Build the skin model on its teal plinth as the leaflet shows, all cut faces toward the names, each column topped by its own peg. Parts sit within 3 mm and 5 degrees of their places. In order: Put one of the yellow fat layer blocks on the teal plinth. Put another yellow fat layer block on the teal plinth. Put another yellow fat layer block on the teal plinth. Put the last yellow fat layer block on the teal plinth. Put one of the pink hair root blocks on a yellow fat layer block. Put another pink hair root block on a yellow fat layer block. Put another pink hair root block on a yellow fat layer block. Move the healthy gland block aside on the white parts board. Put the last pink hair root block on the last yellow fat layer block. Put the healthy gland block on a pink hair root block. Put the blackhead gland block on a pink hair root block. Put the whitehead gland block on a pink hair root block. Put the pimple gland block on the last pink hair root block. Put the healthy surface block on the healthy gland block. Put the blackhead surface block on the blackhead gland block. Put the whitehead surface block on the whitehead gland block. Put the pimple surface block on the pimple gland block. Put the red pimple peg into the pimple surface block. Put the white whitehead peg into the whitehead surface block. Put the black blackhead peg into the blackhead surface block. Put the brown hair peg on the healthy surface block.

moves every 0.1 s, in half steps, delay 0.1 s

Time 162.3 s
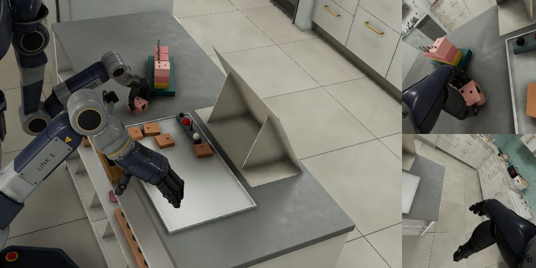C539 R488698447500600500600500499096t515488623i521606624m504606625r487607622l472604602e412696414 L469781638500600500444500417053t514487624i521419625m504420625r487420621l472422609e391767591

L500494502t501504500
L498476500
L496460500
L494460499500504500500
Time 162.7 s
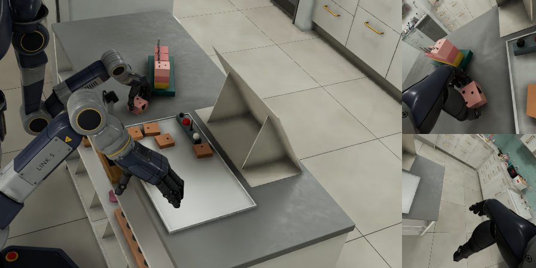C539 R488698447500600500600500499096t515488623i521606624m504606625r487607622l472604602e412696414 L469778638500600500444500417066t515494624i521413625m504413625r487413621l472411609e392767592

L492472499500510500500
L494484501500520500500
L496494502500530500500
L498498502500536500500
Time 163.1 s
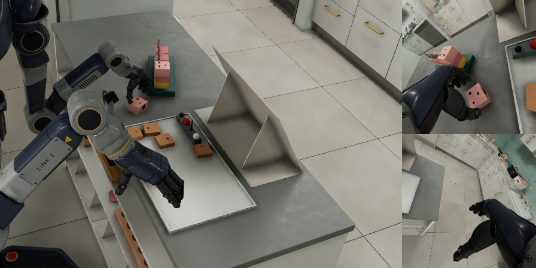C539 R488698447500600500600500499096t515488623i521606624m504606625r487607622l472604602e412696414 L469772638500600501438501422066t515494624i521413625m504413625r487413621l472412610e394767593

L498498502498538500500
L498498500498538500500
L496498502500536500500
L496498502500536500500
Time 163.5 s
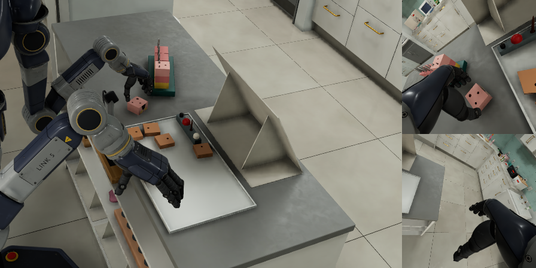C539 R488698447500600500600500499096t515488623i521606624m504606625r487607622l472604602e412696414 L468771637500600500418500442066t515494624i521413625m504413625r487413621l472412610e394767593

L498498502500536500500
L498498500500536500500
L498498502500536500500
L496498502500536500500
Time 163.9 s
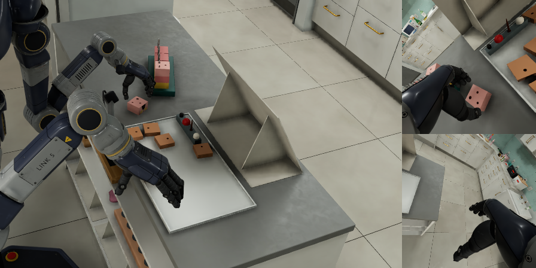C539 R488698447500600500600500499096t515488623i521606624m504606625r487607622l472604602e412696414 L468771637500600500406500467066t515494624i521413625m504413625r487413621l472412610e396767594

L496498502498536500500
L496498502498536500500e514498525
L498498500500536500500
L498498502500536500500
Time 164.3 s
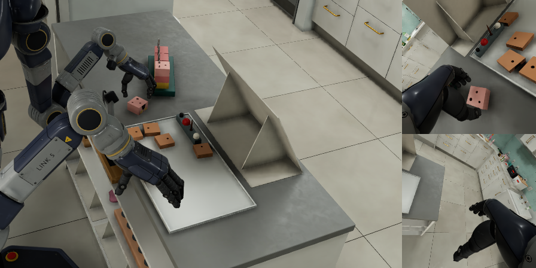C539 R488698447500600500600500499096t515488623i521606624m504606625r487607622l472604602e412696414 L468771637500600500400500494066t515494624i521413625m504413625r487413621l472412610e399767598

L498498500500538500500
L496498502500536500500
L496498502500536500500
L498498502498536500500
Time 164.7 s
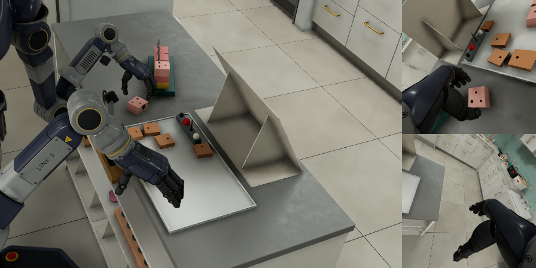C539 R488698447500600500600500499096t515488623i521606624m504606625r487607622l472604602e412696414 L468770637500600501402500521066t515494624i521413625m504413625r487413621l472412610e402766603

L498498500498536500500
L496498500500536500500
L496498502500534500500
L498498502500522500500
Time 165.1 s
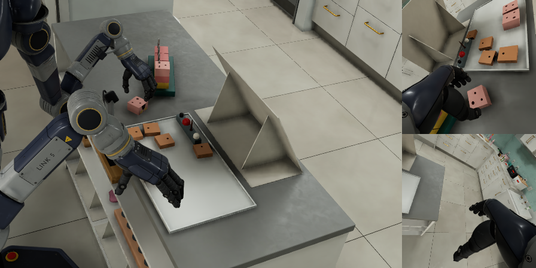C539 R488698447500600500600500499096t515488623i521606624m504606625r487607622l472604602e412696414 L467770637500600500412500547066t515494624i521413625m504413625r487413621l472412610e406764608

hold
L498500500
hold
L498502500
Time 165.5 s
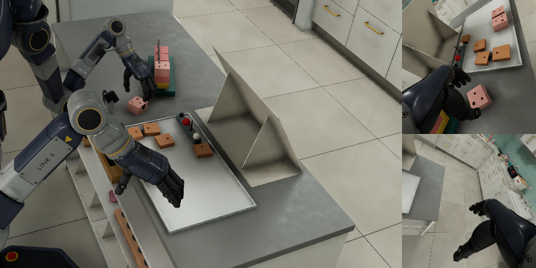C539 R488698447500600500600500499096t515488623i521606624m504606625r487607622l472604602e412696414 L467770637500600500417500556066t515494624i521413625m504413625r487413621l472412610e407764610

L498512500500498500500
L498526500
L500534500498498500500
L500538500t500494500i500504500m500504500r500504500l500502500
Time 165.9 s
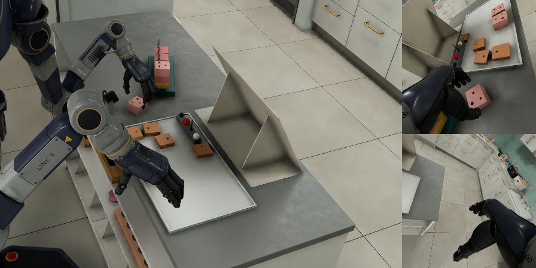C539 R488698447500600500600500499096t515488623i521606624m504606625r487607622l472604602e412696414 L467772637500600500417500555066t515494624i521413625m504413625r487413621l472412610e406764609

L498536500t500489500i500511500m500511500r500511500l500509500
L498530500t500491500i500504500m500502500r500506500l500504499
L498516502t500498500i500502500m500502500l500496499
Lt500498500i500502500m500501500r500505500l500501499
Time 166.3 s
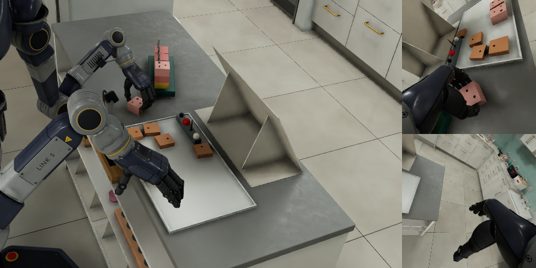C539 R488698447500600500600500499096t515488623i521606624m504606625r487607622l472604602e412696414 L468781637500600499416500555051t515486624i521420625m504420625r487420621l473420610e404765606

Lt501486498i499509499m500506499l500508499
Lt502474495i499515498m500508499l500509499
Lt502469492i499516497m500508498r501504499
Li500516497r501505499
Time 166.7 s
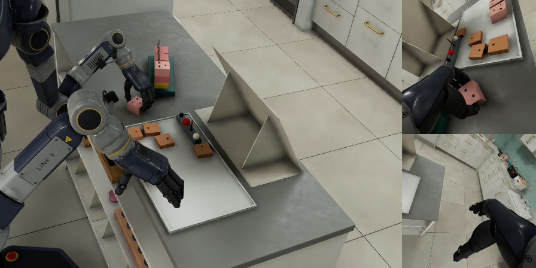C539 R488698447500600500600500499096t515488623i521606624m504606625r487607622l472604602e412696414 L468781637500600500416500555047t516484624i521422625m504422625r487423622l473423609e403765605

Lt501472493i500518497m500509498l500502500
Lt500474494i500517497r500504499
L498498500t499477495i500514498m500508499
Lt499481496i500512498m501506499r500503500
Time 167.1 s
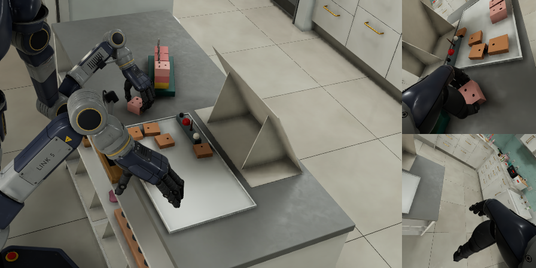C539 R488698447500600500600500499096t515488623i521606624m504606625r487607622l472604602e412696414 L468781637500600500416500555047t516483624i521422625m504422625r487423621l472425609e403765605

L498498500t498485497i500510499m501505499r500502500
Lt498488498i500509499m500504499
Lt499489498i500508499
Lt500487498
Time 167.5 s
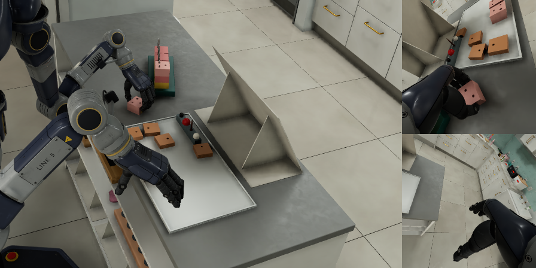C539 R488698447500600500600500499096t515488623i521606624m504606625r487607622l472604602e412696414 L467781637500600500416500555048t515484624i521422625m504422625r487422622l472426609e403765605

L500488502t500484498i500509499
L500470502t500482497i500510499m500505499
L503446510500494500500t501481497
L508424527500484500500
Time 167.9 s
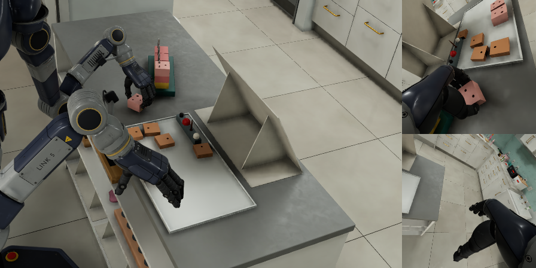C539 R488698447500600500600500499096t515488623i521606624m504606625r487607622l472604602e412696414 L468777637500600500416500554047t515484624i521422625m504422625r487422622l472426609e404765606

L514412539500476500500
L518408548500472500500
L521412556500468500500t500483497
L524420562500466500500
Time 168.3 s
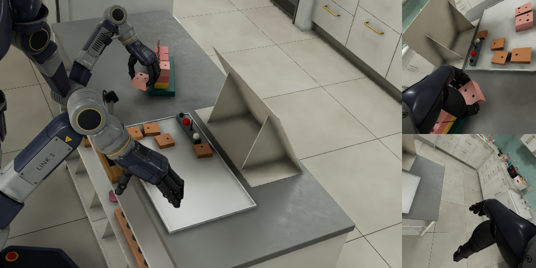C539 R488698447500600500600500499096t515488623i521606624m504606625r487607622l472604602e412696414 L472758646500600500407500538047t515484624i521422625m504422625r487422622l472426609e413760616

L529438573500468500500
L534462587500468500500
L537480596500468500500
L539490598502470498500
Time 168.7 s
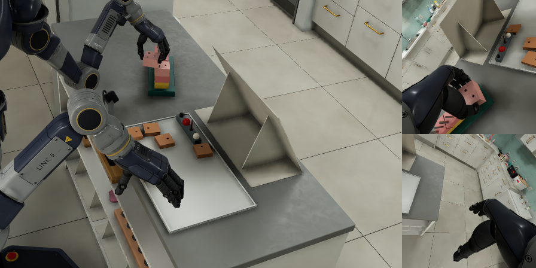C539 R488698447500600500600500499096t515488623i521606624m504606625r487607622l472604602e412696414 L478747661500600499401500517047t515484624i521422625m504422625r487422622l472426609e422751628

L536500590502474498500
L529508575502476500500
L518514550502482500500
L508514523502492498500
